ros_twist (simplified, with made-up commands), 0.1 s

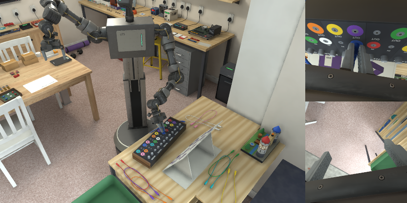R 372 -513 1388, 0 0 -100, 0 100 0, 110. L 620 177 876, 49 28 -83, -52 85 -1, 10. Base. Camera 1840 -12 2115, -78 8 -62, 11 99 -2

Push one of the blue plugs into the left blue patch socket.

right_twist: {linear: {x: 0.000, y: 0.000, z: 0.000}, angular: {x: 0.00, y: 0.00, z: 0.00}}
right_gripper: {position: 0.110}
left_twist: {linear: {x: 0.000, y: 0.000, z: 0.000}, angular: {x: 0.00, y: 0.00, z: 0.00}}
left_gripper: {position: 0.025}
cmd_vel: {linear: {x: 0.000, y: 0.000}, angular: {z: 0.00}}
